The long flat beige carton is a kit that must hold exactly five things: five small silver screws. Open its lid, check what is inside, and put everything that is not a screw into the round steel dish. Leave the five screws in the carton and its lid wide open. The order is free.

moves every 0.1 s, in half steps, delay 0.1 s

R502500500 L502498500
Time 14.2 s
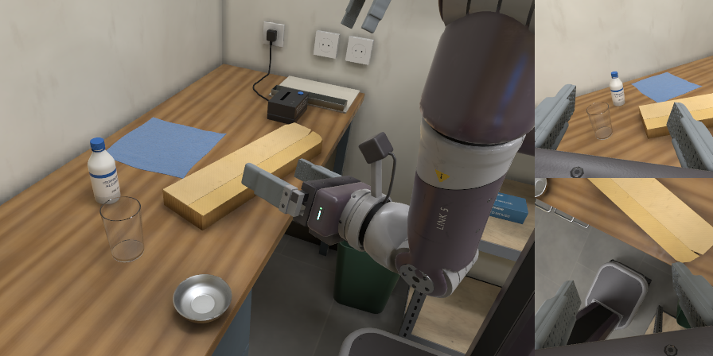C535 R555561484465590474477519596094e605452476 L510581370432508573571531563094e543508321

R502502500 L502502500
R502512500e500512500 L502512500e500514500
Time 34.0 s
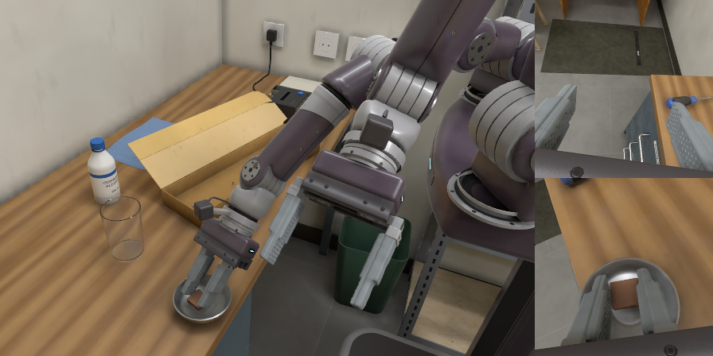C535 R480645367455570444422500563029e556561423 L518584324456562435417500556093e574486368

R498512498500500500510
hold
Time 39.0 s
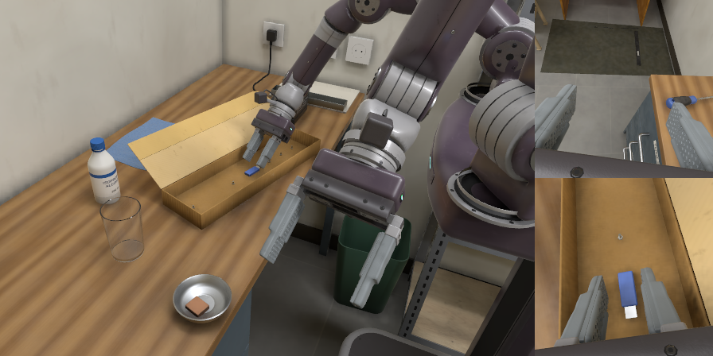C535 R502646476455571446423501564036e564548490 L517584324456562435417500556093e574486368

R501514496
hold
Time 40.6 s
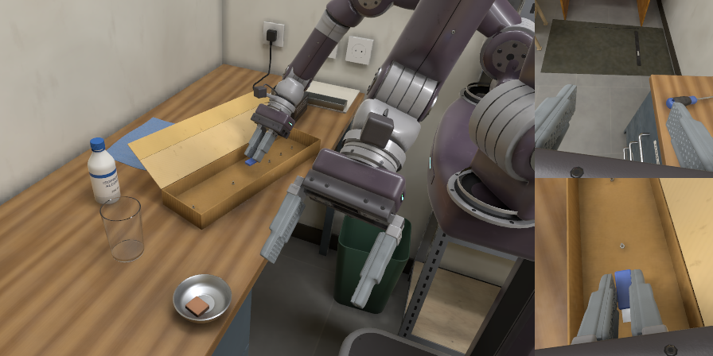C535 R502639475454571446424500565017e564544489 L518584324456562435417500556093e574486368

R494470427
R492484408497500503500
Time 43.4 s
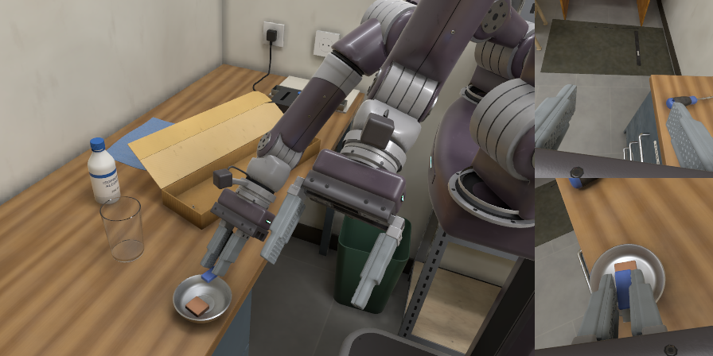C535 R486636375455569444422500563017e559547428 L518584324456562435417500556093e573486367

R489534487
R495526493500502500500
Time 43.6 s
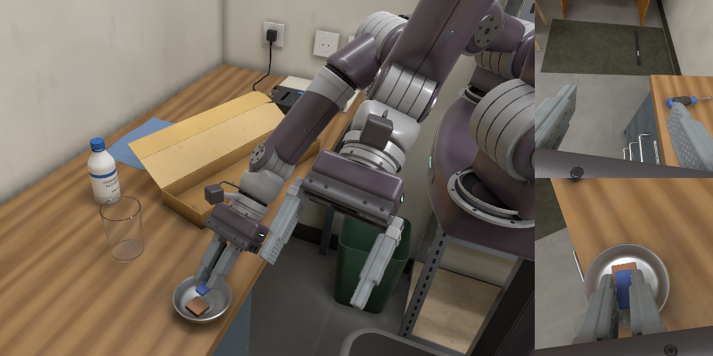C535 R484641372455571445422500563017e557552425 L517584324456562435417500556093e574486368

R499518496
R500510498500500500510
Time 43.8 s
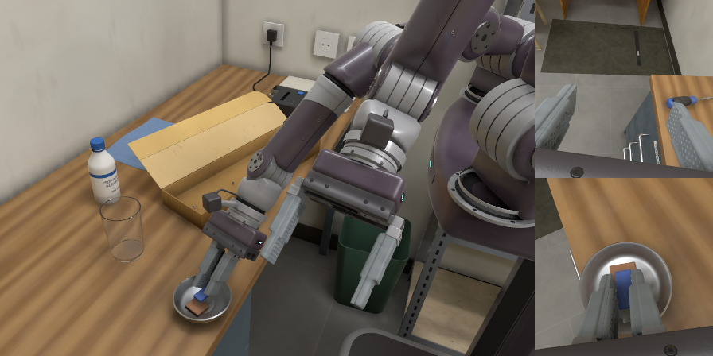C535 R484644372455571445423500564017e556556425 L518584324456562435417500556093e574486368

R500502500
hold
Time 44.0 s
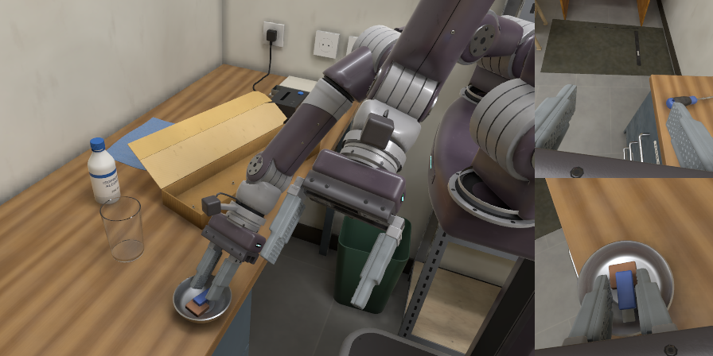C535 R483645372455571446423500563027e556557424 L518584324456562435417500556093e574486368

hold
hold
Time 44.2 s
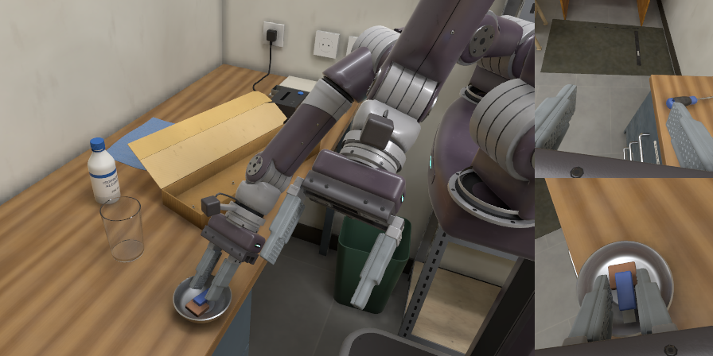C535 R483645372455571446423500563027e556558424 L518584324456562435417500556093e574486368

hold
hold
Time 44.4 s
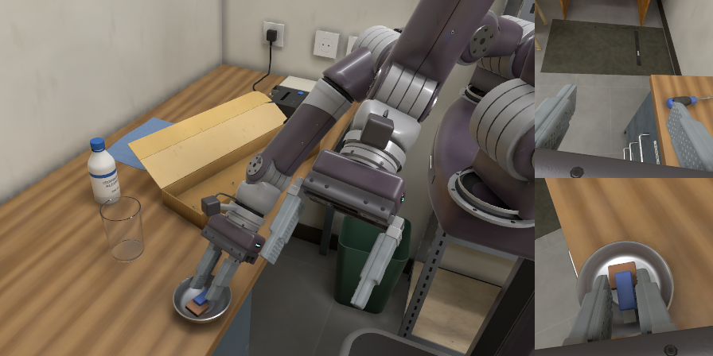C535 R483645372455571445423500563027e556558424 L518584324456562435417500556093e574486368

R505486503
R508470508500500500503
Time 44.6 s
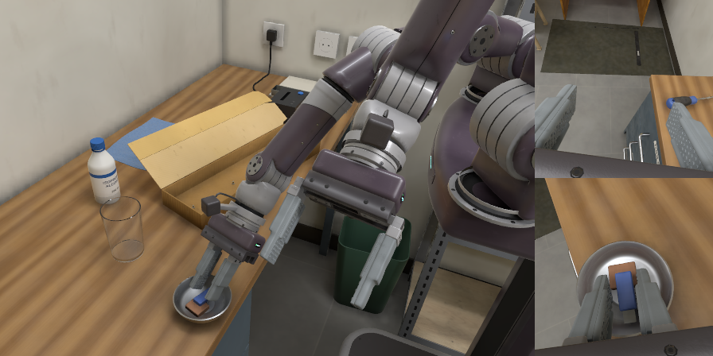C535 R483645372455571446423500563027e556558424 L518584324456562435417500556093e574486368

R515446514498500502500
R522428521495500503534
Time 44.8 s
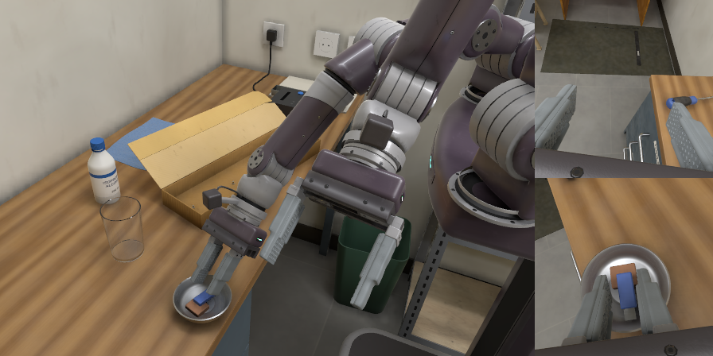C535 R484641373455571445423500563030e556554425 L518584324456562435417500556093e574486368

R529418533492500506500
R538420541488500510527
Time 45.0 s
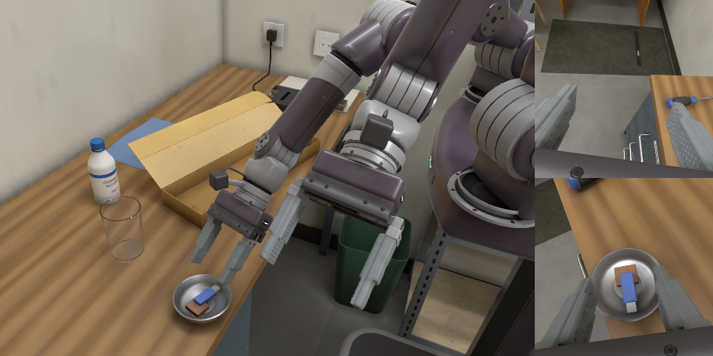C535 R486632375454568444423500564062e558547427 L518584324456562435417500556093e573486368

R538426541488498510500
R532436538488498510508
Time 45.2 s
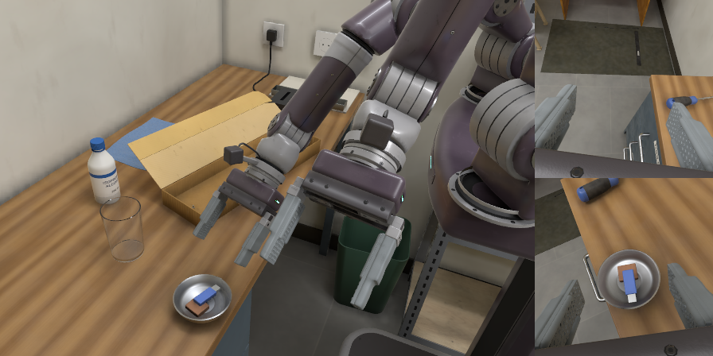C535 R490624380451563441423500564086e562539430 L518584324456562435417500556093e573486368

R525454526490500508500
R517472516495500505500
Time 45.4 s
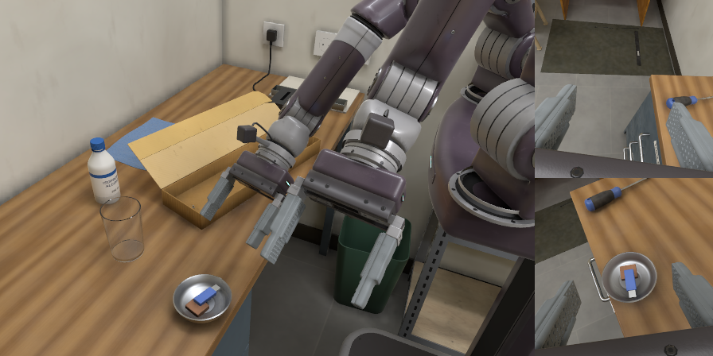C535 R493618384449559438423500564094e566533434 L518584324456562435417500556093e573486368

R509486506
R503496503
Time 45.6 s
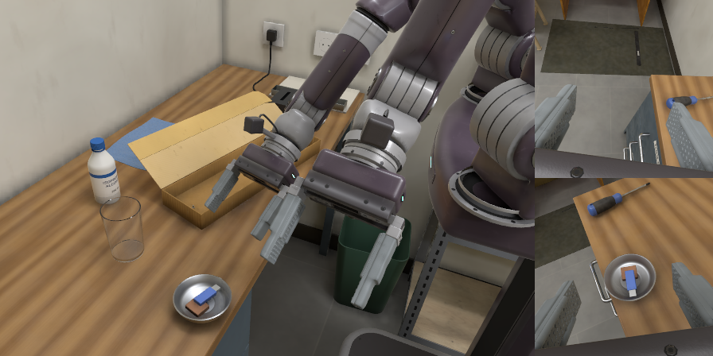C535 R495615385448557437423499564094e568530436 L518584324456562435417500556093e573486367

R502498502498500500500
hold
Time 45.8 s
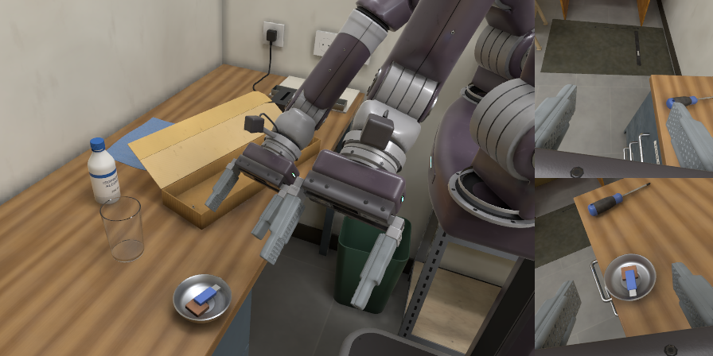C535 R495615385448558437423500564094e568530436 L518584324456562435417500556093e573486367

hold
hold
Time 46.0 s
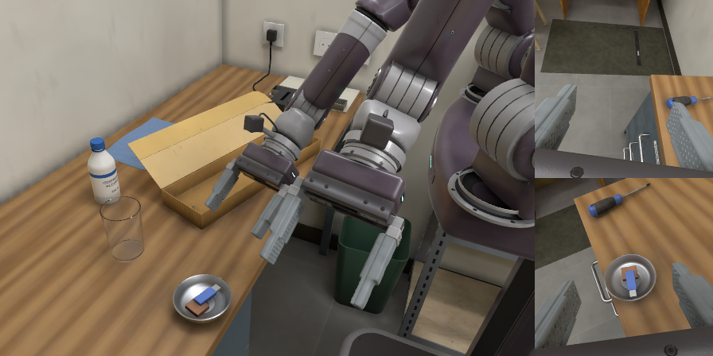C535 R494615385448557437423500564094e568530436 L518584324456562435417500556093e573486367

hold
hold
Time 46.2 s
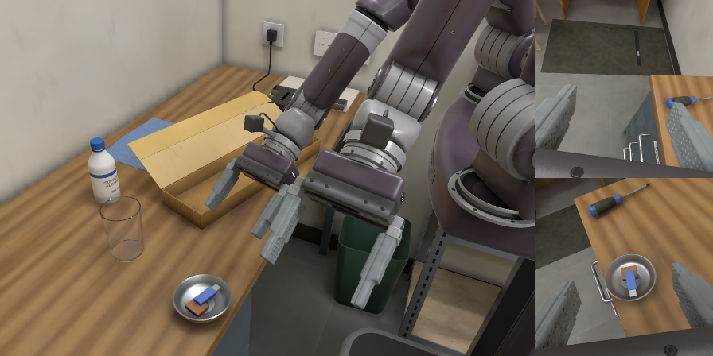C535 R495615385448557437423500564094e568530436 L518584324456562435417500556093e573486368

hold
hold
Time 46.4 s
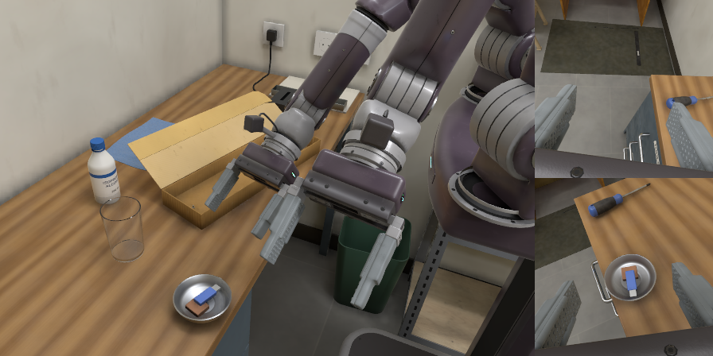C535 R494615385448557437423500564094e568530436 L518584324456562435417500556093e573486367

hold
hold
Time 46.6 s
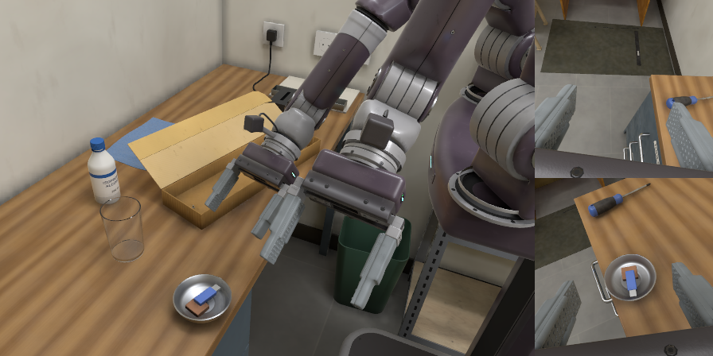C535 R495615385448557437423500564094e568530436 L518584324456562435417500556093e573486367

hold
hold
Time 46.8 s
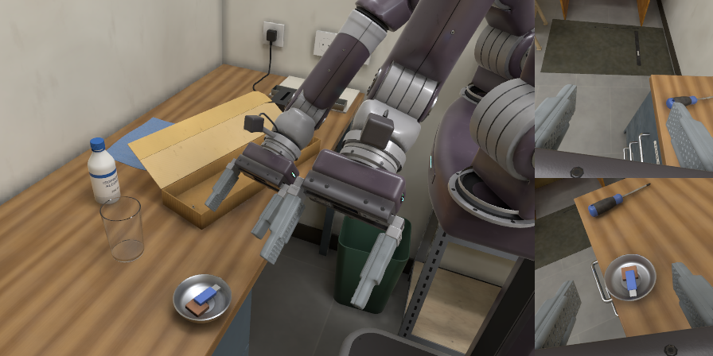C535 R495615385448557437423500564094e568530436 L518584324456562435417500556093e573486367

hold
hold
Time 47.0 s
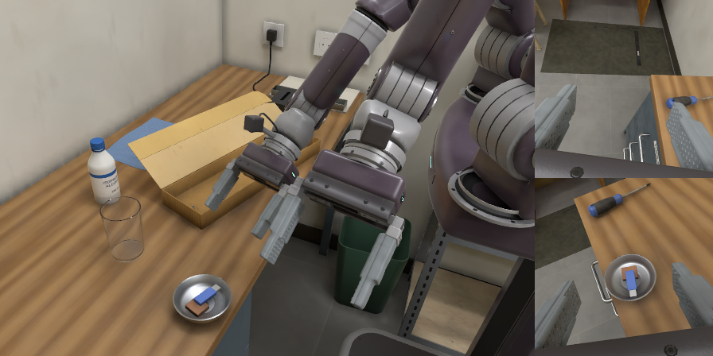C535 R495615385448557437423500564094e568530436 L518584324456562435417500556093e573486367

hold
hold
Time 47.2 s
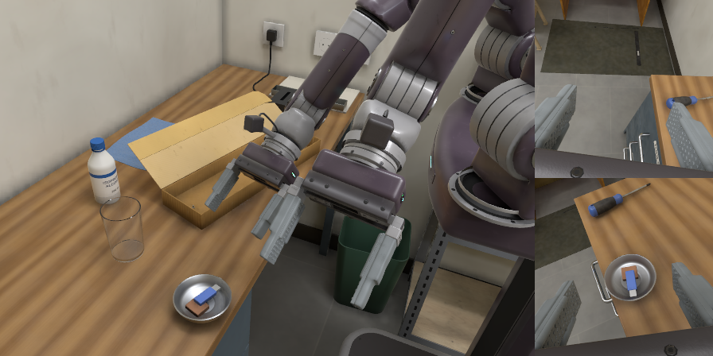C535 R495615385448557437423500564094e568530436 L518584324456562435417500556093e573486367

done
